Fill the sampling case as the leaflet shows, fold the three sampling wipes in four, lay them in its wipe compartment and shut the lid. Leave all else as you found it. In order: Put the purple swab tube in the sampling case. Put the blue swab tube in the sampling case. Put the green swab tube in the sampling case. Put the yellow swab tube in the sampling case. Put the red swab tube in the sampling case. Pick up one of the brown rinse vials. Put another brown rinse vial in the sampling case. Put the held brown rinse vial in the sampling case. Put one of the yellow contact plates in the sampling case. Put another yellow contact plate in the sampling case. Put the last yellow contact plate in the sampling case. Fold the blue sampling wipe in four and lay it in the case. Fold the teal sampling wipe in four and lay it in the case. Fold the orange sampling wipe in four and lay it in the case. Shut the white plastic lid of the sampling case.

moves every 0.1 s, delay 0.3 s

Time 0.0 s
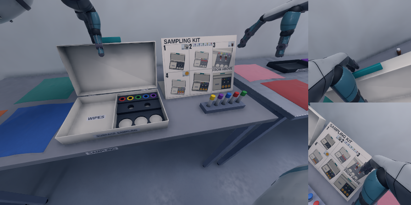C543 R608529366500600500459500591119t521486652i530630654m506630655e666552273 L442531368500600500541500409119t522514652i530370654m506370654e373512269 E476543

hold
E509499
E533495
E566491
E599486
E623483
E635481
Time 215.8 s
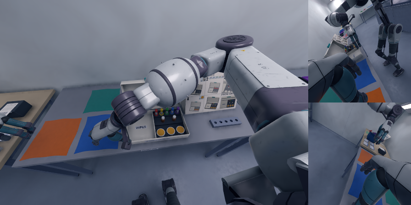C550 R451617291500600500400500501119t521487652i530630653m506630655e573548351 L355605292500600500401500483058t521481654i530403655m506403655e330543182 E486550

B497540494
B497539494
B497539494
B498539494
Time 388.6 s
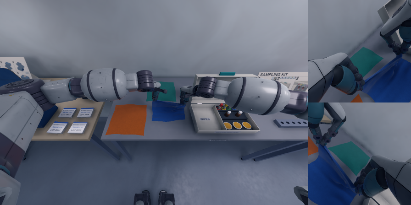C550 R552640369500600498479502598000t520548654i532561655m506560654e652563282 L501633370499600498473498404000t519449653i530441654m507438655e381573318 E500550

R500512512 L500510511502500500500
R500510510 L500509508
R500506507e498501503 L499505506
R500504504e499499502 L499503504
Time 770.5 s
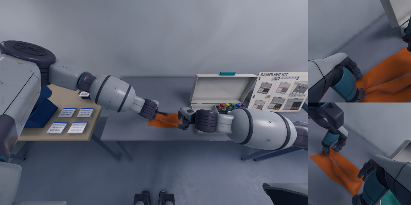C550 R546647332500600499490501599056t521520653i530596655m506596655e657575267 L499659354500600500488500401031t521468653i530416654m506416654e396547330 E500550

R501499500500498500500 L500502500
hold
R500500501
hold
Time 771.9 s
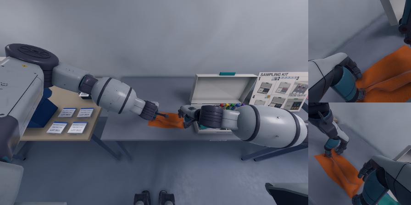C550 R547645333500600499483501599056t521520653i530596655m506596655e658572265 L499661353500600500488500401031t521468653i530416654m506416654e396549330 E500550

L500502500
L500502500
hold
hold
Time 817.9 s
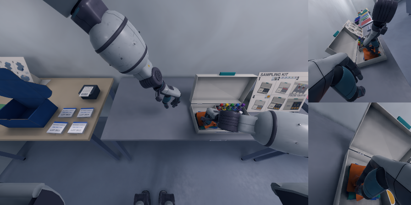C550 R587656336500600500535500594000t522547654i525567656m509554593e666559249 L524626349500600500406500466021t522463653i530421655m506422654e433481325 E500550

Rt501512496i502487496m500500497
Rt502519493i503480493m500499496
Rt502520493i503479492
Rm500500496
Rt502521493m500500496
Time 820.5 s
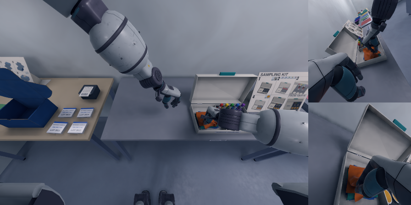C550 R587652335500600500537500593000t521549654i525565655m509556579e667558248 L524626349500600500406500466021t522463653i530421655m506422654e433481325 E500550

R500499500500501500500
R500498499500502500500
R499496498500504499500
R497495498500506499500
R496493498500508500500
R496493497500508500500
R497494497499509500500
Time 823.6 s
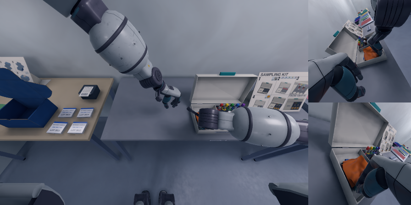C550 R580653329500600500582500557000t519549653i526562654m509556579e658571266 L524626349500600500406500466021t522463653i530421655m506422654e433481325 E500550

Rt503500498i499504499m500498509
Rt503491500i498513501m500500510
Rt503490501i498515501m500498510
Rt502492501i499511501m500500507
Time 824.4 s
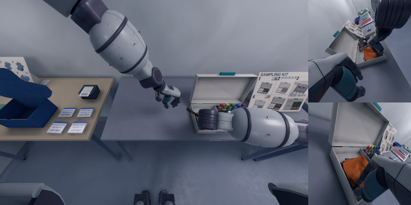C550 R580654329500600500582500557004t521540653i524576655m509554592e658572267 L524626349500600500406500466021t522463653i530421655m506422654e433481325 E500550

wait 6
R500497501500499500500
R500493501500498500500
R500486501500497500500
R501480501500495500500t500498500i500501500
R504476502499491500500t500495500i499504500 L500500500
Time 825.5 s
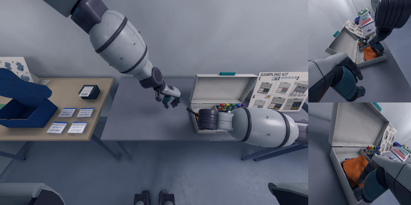C550 R580653329500600500582500558005t522540653i524577655m509555593e658571266 L524626349500600500406500466021t522463653i530421655m506422654e433481325 E500550

R507475503499487501500t500492500i499508500
R509477503500485501500t500489500i499510500
R510482503500484500500t500488500i499511500
R511485504500484500500t500488500i499511500
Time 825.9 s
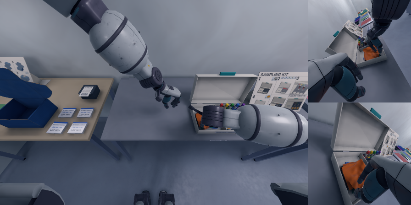C550 R581645330501600499575500566009t521537653i523579655m509555593e662565261 L524626349500600500406500466021t522463653i530421655m506422654e433481325 E500550

R511487505500484501500t500489500i499511500
R511487504501484501500
R511487504501484501500
R511487504500484501500
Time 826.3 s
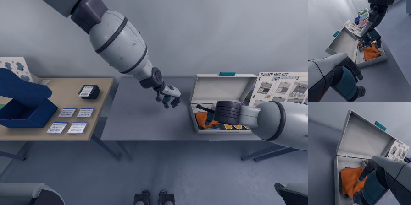C550 R585637331501600499557500582030t521524653i522592655m509555593e667556250 L524626349500600500406500466021t522463653i530421655m506422654e433481325 E500550

R511487504500484501500
R512488504500484501500
R512488504500484501500
R511487504500484501500
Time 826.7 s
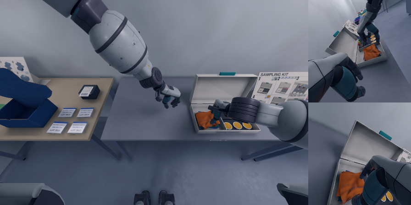C550 R590631333501600499535500594038t521518653i522598655m509555593e670549238 L524626349500600500406500466021t522463653i530421655m506422654e433481325 E500550

R511487504500484501500
R512488504500484501500
R511488505500484501500
R510489504500486501500
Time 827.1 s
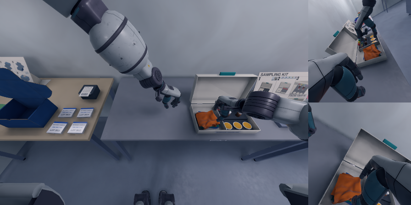C550 R595625335501600499511501599038t521518653i522598655m509555593e671543228 L524626349500600500406500466021t522463653i530421655m506422654e433481325 E500550

R508491503500489501500
R506494503501492501500
R503496502500495501500
hold
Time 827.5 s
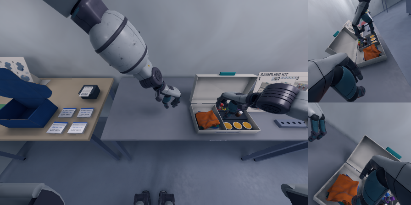C550 R599620336501600499488501599038t521518653i522598655m509555593e671539222 L524626349500600500406500466021t522463653i530421655m506422654e433481325 E500550

R501500500
hold
hold
R501497502t500503500i500498500
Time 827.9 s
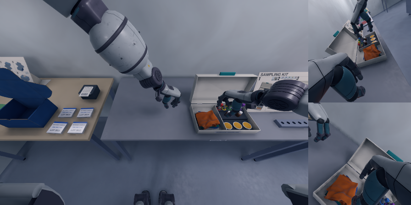C550 R600619337500600499482501598038t521518653i522598655m509555593e671539221 L524626349500600500406500466021t522463653i530421655m506422654e433481325 E500550

R502492506499501499500t500507500i500494500
R503485512499501497500t500510500i500491500
R504479517498502495500t500505500i500494500
R505474520497503495500t500504500i501494500
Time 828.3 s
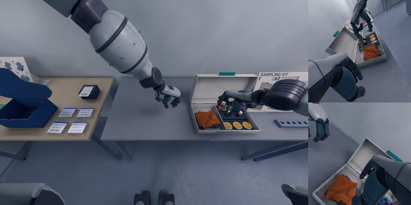C550 R601617338500600499483501599035t521520653i522596655m509555593e671539221 L524626349500600500406500466021t522463653i530421655m506422654e433481325 E500550

R506470523496503494500t500503500i501496500
R507468525496503493500t500503500
R506468526497503493500t500503499i500494499m500500499
R506469527497502494500t500502500i500499500e495501534
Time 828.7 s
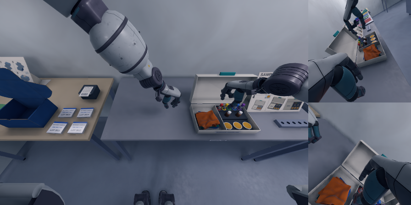C550 R604606346507600495487506599024t521527653i523588655m509555593e671542230 L524626349500600500406500466021t522463653i530421655m506422654e433481325 E500550

R507472528496502494500t500501500
R508473533496503493500
R507478536496503493500m500500501
R507484537496502494500
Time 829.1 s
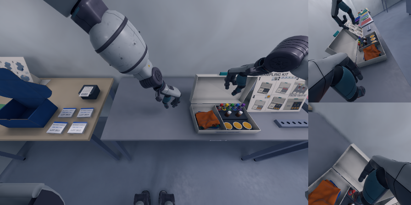C550 R607593357515598489491512599020t521530653i523585655m509555592e669543245 L524626349500600500406500466021t522463653i530421655m506422654e433481325 E500550

R508488539497501494500
R508489539497501494500
R507490539497501494500
R507492540497501494500e482497538
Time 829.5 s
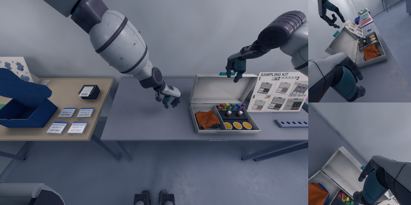C550 R611585373523596482496519598020t521530653i523586655m509555593e664544263 L524626349500600500406500466021t522463653i530421655m506422654e433481325 E500550

R508496539498501495500e482496534
R507504534499501496500
R506512527
R505514517
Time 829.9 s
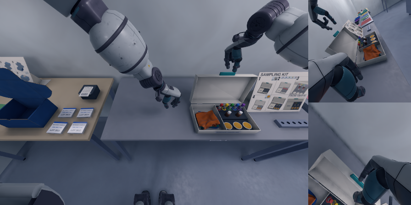C550 R615582389529593477499525597020t521530653i523586655m509555593e656543279 L524626349500600500406500466021t522463653i530421655m506422654e433481325 E500550

R504509509
R502504504
R500502501
hold
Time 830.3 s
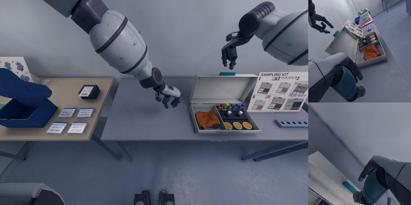C550 R617586398531592476500525597020t521530653i523586655m509555593e652545285 L524626349500600500406500466021t522463653i530421655m506422654e433481325 E500550

R499501500500500500500
hold
hold
hold
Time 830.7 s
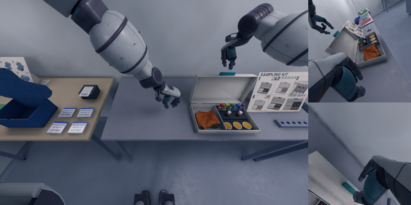C550 R617586398531592477500525597020t521530653i523586655m509555593e652545286 L524626349500600500406500466021t522463653i530421655m506422654e433481325 E500550

R501500499
R501502499
R501504499
R501505499
R502505498
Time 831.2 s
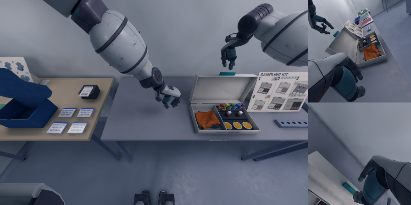C550 R617586398531592477500525597020t521530653i523586655m509555593e652545285 L524626349500600500406500466021t522463653i530421655m506422654e433481325 E500550

R502505498
R502505498
R502505498
R502505498
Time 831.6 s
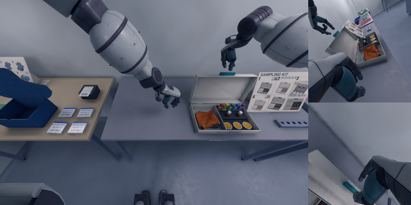C550 R618589397531592476500525597020t521530653i523586655m509555593e653546284 L524626349500600500406500466021t522463653i530421655m506422654e433481325 E500550

R502505498
R502505498
R502505498
R501505498
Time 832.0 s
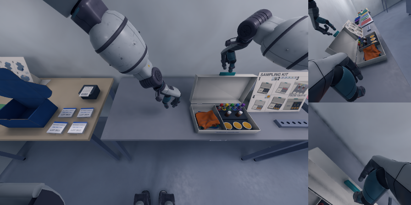C550 R619591397531592476500525597020t521530653i523586655m509555593e654547283 L524626349500600500406500466021t522463653i530421655m506422654e433481325 E500550

R501505498
R502506499
R502506499
R502505498
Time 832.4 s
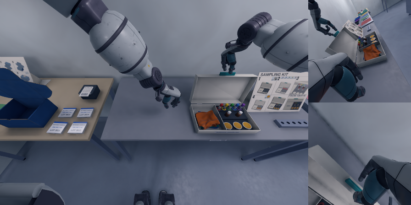C550 R619593396531592477500525597020t521530653i523586655m509555593e654548282 L524626349500600500406500466021t522463653i530421655m506422654e433481325 E500550

R502504498
R502505498
R501504499
R501503499
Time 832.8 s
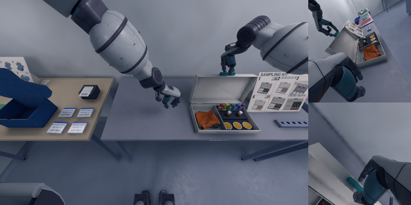C550 R620595395531592477500525597020t521530653i523586655m509555593e655548281 L524626349500600500406500466021t522463653i530421655m506422654e433481325 E500550

hold
hold
R500500500t500501500i500498500
Rt500504500i500495500
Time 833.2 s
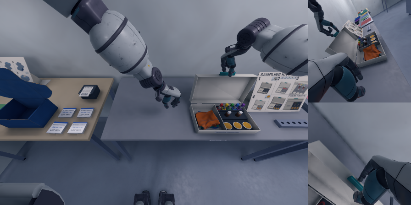C550 R621597394531592477500525597020t521530653i523586655m509555593e655549280 L524626349500600500406500466021t522463653i530421655m506422654e433481325 E500550

Rt500508500i501491500
Rt500510500i501493500
Rt500501500i500497499
Rt500504499i501494498m500500498
Rt500507498i501490498m500499496
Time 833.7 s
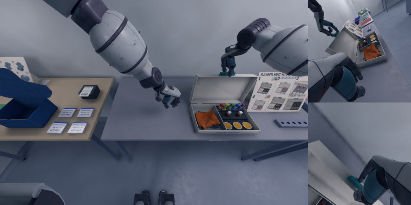C550 R621597395531592477500525597010t522536653i523579655m509555593e655549280 L524626349500600500406500466021t522463653i530421655m506422654e433481325 E500550

Rt501509498i502490498
Rm500500496
Rt501504499i501495498m500500496
Ri500495499m500500496
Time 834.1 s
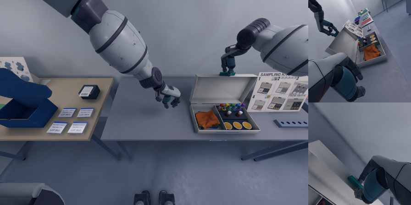C550 R621597394531592477500525597000t522543652i524571654m509554590e655549280 L524626349500600500406500466021t522463653i530421655m506422654e433481325 E500550

Rt500504499m500500496
Rm500500496
Rt500504499i501494498m500500496
Rt500505499m500500496
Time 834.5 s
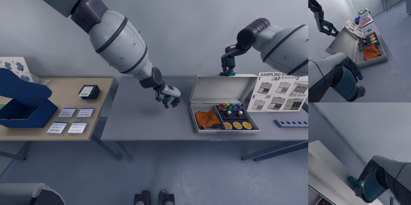C550 R621597395531592477500525597000t522544652i524571654m509554585e655549280 L524626349500600500406500466021t522463653i530421655m506422654e433481325 E500550

Rm500500497
Rm500501497
hold
R500500498t500504499m500501499
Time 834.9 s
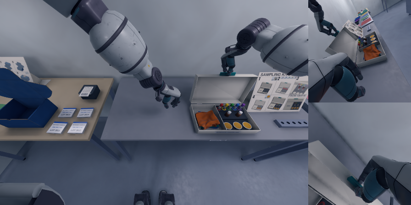C550 R621597395531592477500525597000t522544652i524570654m509554581e655549280 L524626349500600500406500466021t522463653i530421655m506422654e433481325 E500550

R500499496501500500500i501495499
R499499495502500500500t501503499
R499499494503500500500
R500499493503500500500t500501500i500496499
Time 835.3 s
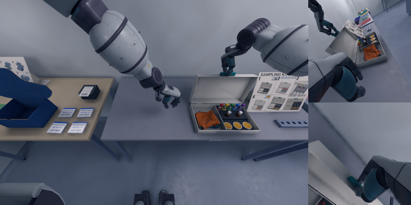C550 R621597394531592477500524597000t522544652i524571654m509555579e655549279 L524627349500600500406500466021t522463653i530421655m506422654e433481325 E500550

R499499493502500500500i500497499
R499499494502500500500t500500501i500498499m500500502
R499499494502500500500i500499500m500500503
R499499493503500500500t500499500m500499504
